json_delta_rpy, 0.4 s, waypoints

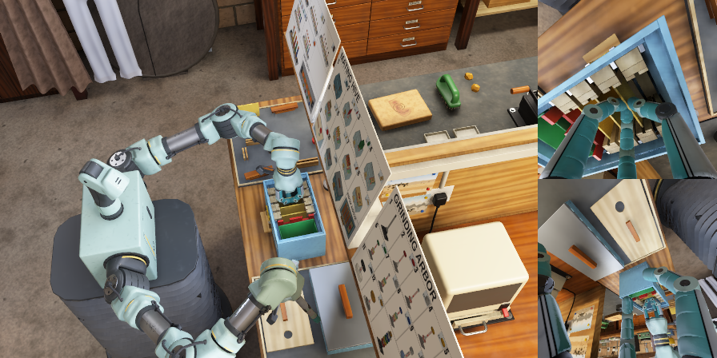R 484 -322 229, 13 34 -93, -50 84 23, 101, tips 0 -109 130, 29 16 146, -29 17 147. L 548 40 102, 1 -3 -100, -2 100 -3, 0, tips 0 9 146, 5 -4 146, -6 -4 145. Base. Camera 414 -936 1527, 5 60 -80, 98 -16 -7

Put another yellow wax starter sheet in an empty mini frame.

{"right": {"position": {"x": 0.1, "y": 0.1, "z": -0.1}, "rotation": {"roll": -0.1, "pitch": 0.3, "yaw": 0.1}, "thumb": {"thumb_x": 0.0, "thumb_y": -0.5, "thumb_z": 0.4}, "index": {"index_x": 0.2, "index_y": 0.2, "index_z": 0.0}, "middle": {"middle_x": 0.5, "middle_y": -0.2, "middle_z": -0.2}}, "left": {"position": {"x": 0.2, "y": 0.0, "z": 0.3}, "grip": 0.06, "thumb": {"thumb_x": 0.0, "thumb_y": 7.5, "thumb_z": 0.1}, "index": {"index_x": 7.2, "index_y": -3.7, "index_z": 0.3}, "middle": {"middle_x": -6.5, "middle_y": -3.3, "middle_z": 0.3}}, "base": {"forward": -0.2, "left": 0.4, "turn_left": 0.0}}
